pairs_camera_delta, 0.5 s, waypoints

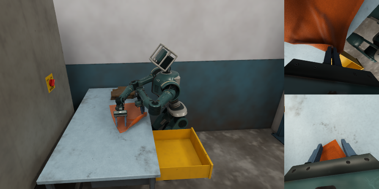R -173 255 1465, 8 97 -22, -100 7 -5, 61. L 7 156 1558, 11 91 40, 88 -27 38, 5. Base. Camera 1686, -1 -91 -41

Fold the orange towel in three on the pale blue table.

R: position x=+2 y=+27 z=+15 rotation rx=-5.3 ry=+4.7 rz=+0.6 | L: position x=+0 y=+0 z=+0 rotation rx=-0.1 ry=+0.0 rz=+0.0 grip=-5 | base forward=+0 left=+0 turn_left=+0.0
